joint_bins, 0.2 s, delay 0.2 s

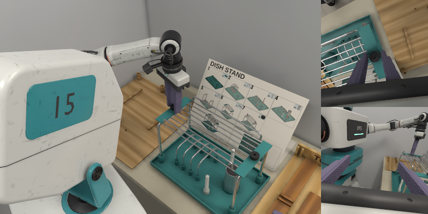R joints 28 54 -3 92 -31 106 -63, 340 -246 326, -34 94 -7, 94 34 -2, 128. L joints 106 49 -89 88 -80 103 -142, 494 286 251, 0 0 -100, 5 100 0, 35. Torso joints 373. Base. Camera 29 -368 990, 39 62 -68, 81 -58 -7

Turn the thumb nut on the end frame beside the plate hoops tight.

128 128 128 128 128 128 128 255 132 128 122 128 131 125 210 69 128 128 128 128
